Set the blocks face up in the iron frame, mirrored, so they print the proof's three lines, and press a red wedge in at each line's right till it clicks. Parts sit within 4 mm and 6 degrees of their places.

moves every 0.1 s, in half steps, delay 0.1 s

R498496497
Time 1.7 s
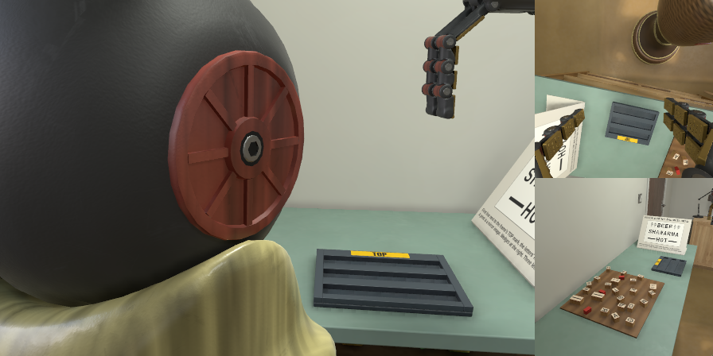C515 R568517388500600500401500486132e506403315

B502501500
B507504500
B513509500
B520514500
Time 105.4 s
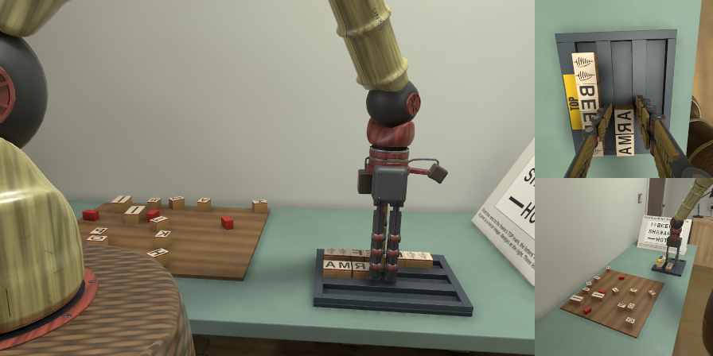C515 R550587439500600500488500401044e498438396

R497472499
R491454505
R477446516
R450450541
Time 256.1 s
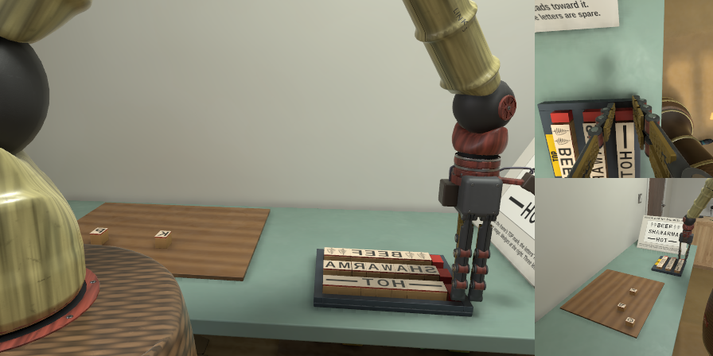C515 R578587421500600500488500401032e511444386

hold
hold
R499496498501500502500
hold
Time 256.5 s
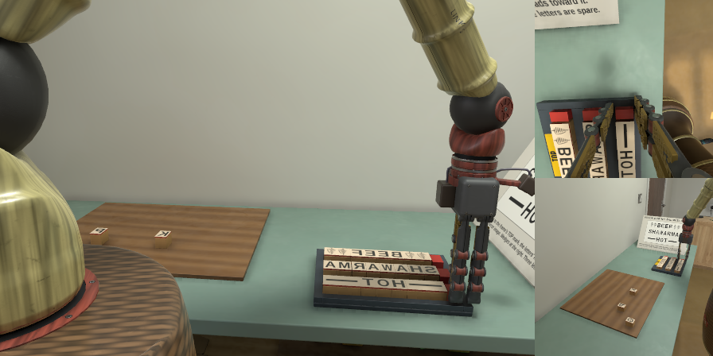C515 R577587421500600500488500401043e511444386

R500496496500500500500
hold
hold
hold
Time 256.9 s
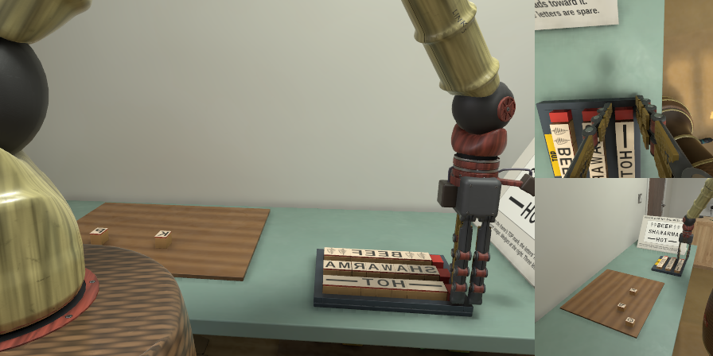C515 R578587421500600500488500401044e512444386

R499488498
R499474498
R495452499
R487434498500500500540
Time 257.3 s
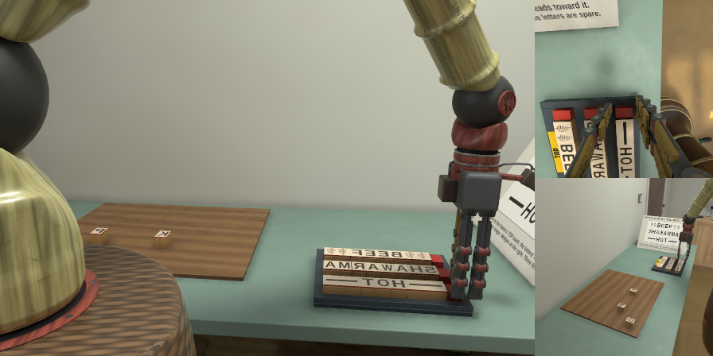C515 R578584421500600500488500401044e511443386

R476420498500500500540
R464412498500500500540
R455408498500500500540
R451408499501500502540
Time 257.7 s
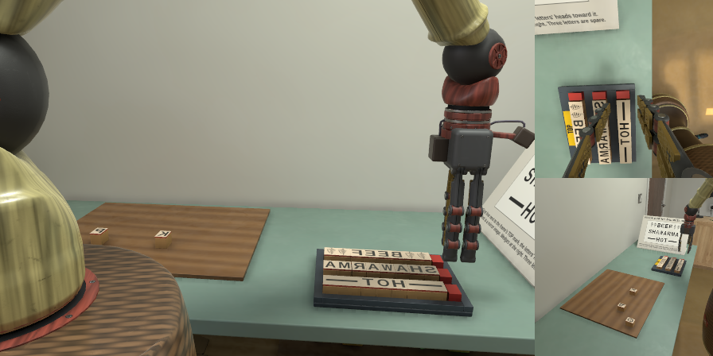C515 R572567421501600500488500401055e502432382

R450408497499500503540
R450410497499500503540
R452418498499500503540
R458428499499500503535
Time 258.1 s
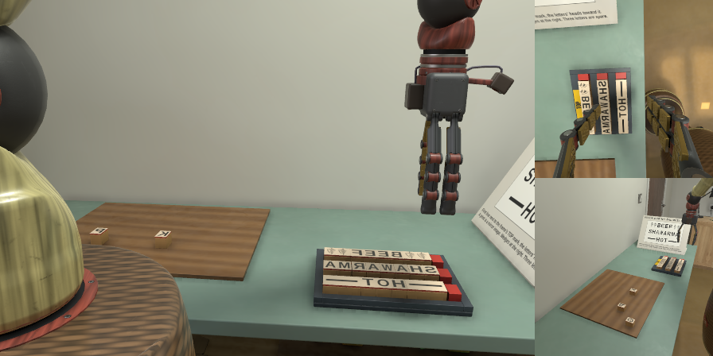C515 R563550421500600500488500401085e489420377

R468442497
R477458497
R487476498500500500500
R493488500
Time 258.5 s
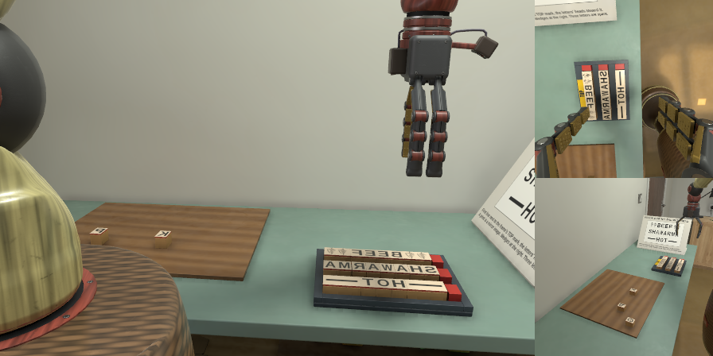C515 R555538421500600500488500401120e480414374

hold
hold
R498496497
hold
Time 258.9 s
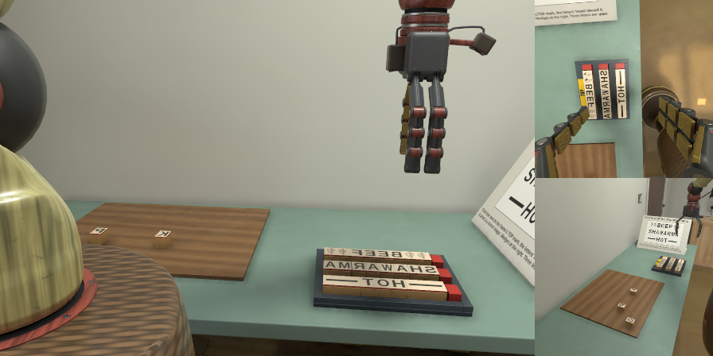C515 R555537421500600500488500401120e479413374

hold
hold
hold
hold
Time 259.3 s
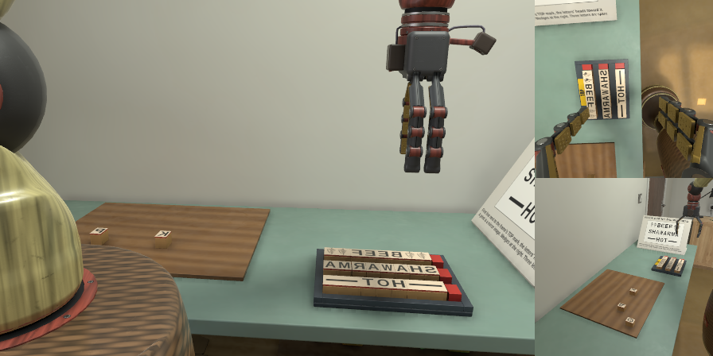C515 R555537421500600500488500401120e479413373

hold
hold
hold
hold
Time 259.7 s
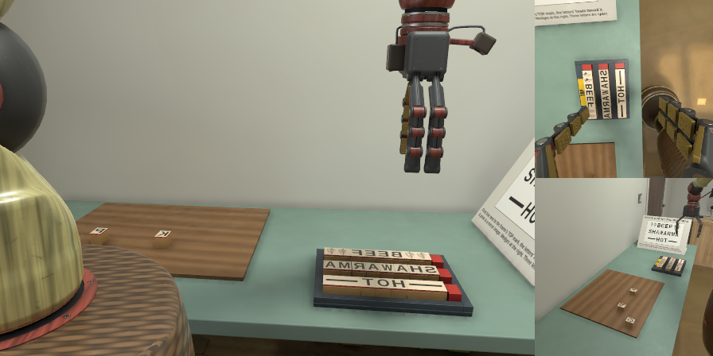C515 R555537421500600500488500401120e479413373

done
